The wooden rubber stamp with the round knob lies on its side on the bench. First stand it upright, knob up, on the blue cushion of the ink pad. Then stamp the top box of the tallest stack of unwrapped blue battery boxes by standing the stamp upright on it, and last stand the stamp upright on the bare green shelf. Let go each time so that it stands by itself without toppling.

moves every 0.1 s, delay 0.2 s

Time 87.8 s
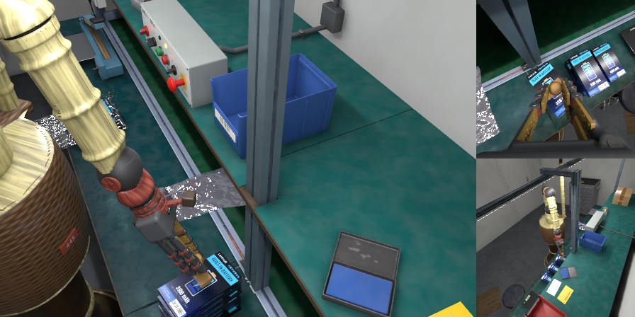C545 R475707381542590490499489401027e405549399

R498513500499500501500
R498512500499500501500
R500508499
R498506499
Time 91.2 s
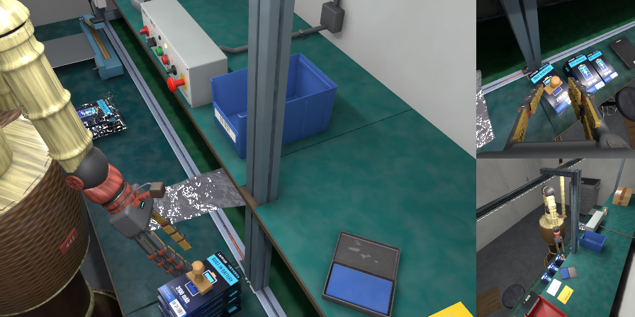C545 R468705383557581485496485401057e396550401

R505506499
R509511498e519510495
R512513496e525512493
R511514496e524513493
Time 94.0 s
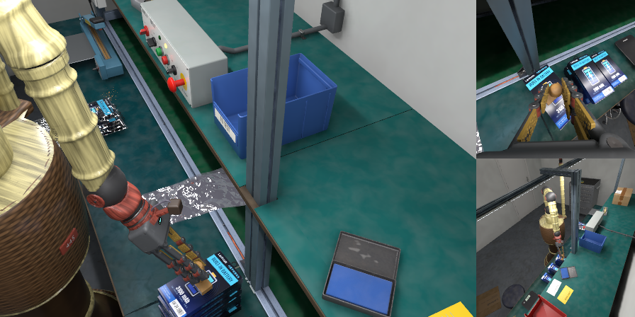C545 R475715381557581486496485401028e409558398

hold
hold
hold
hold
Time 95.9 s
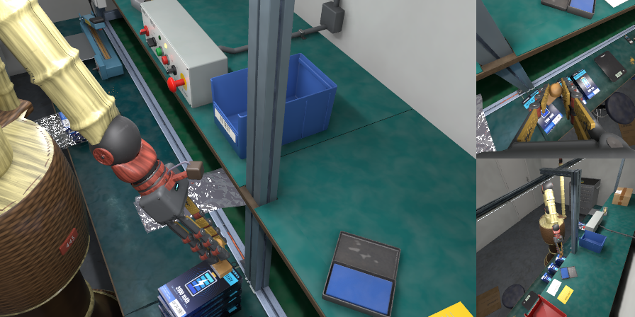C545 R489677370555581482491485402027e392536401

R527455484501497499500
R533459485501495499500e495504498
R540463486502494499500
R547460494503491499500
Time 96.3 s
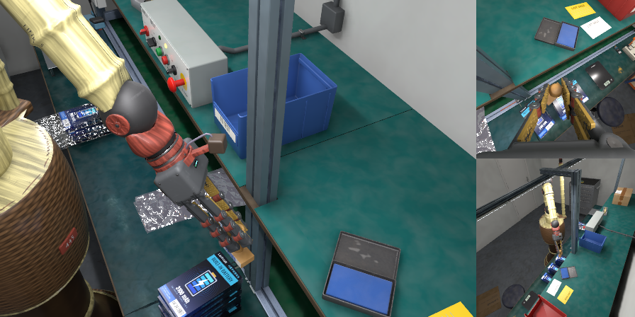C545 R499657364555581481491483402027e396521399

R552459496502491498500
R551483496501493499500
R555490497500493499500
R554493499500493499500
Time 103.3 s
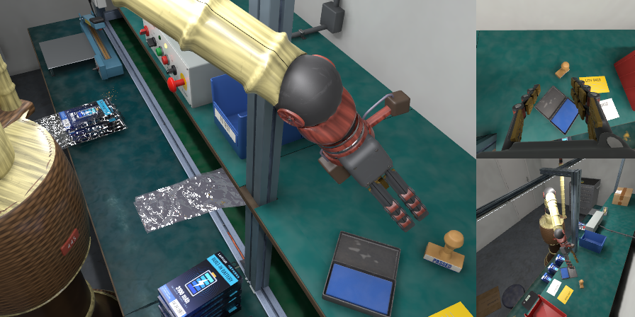C545 R559635362558581508533486407070e425539389

hold
R498497499
hold
hold
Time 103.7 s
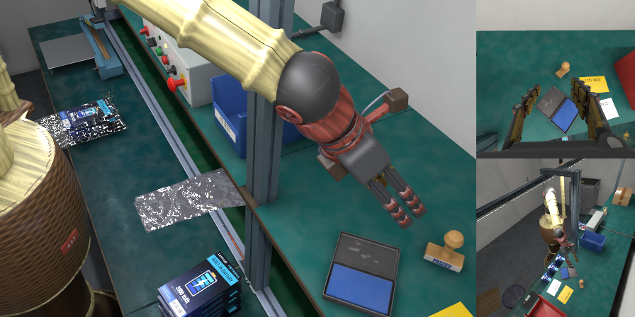C545 R558635362558581508533486407070e425539389

hold
hold
R498498500
hold
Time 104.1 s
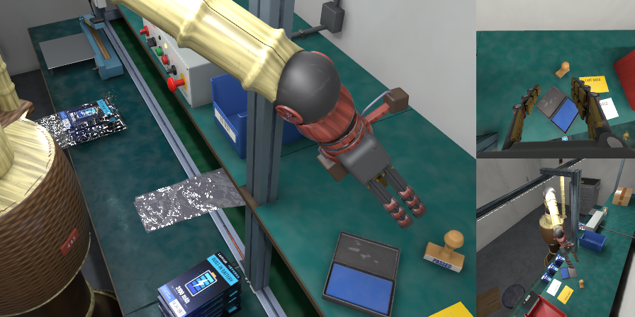C545 R558635362558581508533486407070e425539389

hold
hold
hold
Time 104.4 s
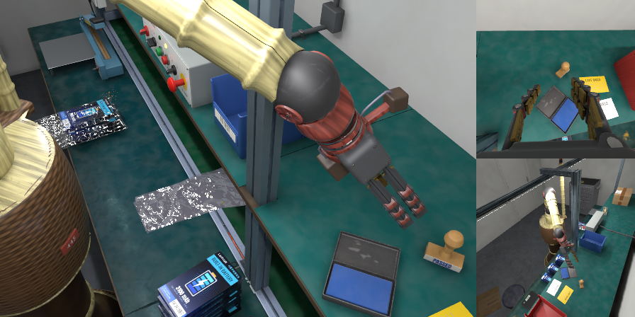C545 R558634362558581508533486407070e425538389

hold
R498498499
done
